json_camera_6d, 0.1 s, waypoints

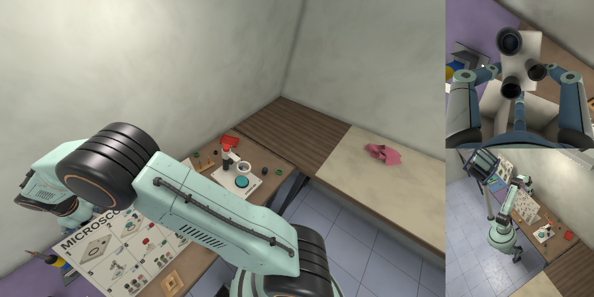R -476 266 625, -11 62 78, 72 -49 49, 53, tips 0 -39 146, 31 22 146, -24 14 144. Base. Camera 1543, 0 -70 -72
{"arm": {"position": [-0.476, 0.266, 0.625], "rotation": [-0.689, -0.611, 0.390, 0.717, -0.495, 0.492], "gripper": 0.053, "thumb": [0.000, -0.039, 0.146], "index": [0.031, 0.022, 0.146], "middle": [-0.024, 0.014, 0.144]}, "base": [0.000, 0.000, 0.000]}

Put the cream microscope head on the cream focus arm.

{"arm": {"position": [-0.468, 0.244, 0.607], "rotation": [-0.676, -0.620, 0.399, 0.729, -0.479, 0.490], "gripper": 0.038, "thumb": [0.000, -0.012, 0.137], "index": [0.004, -0.007, 0.129], "middle": [-0.006, 0.005, 0.136]}, "base": [0.000, 0.000, 0.001]}
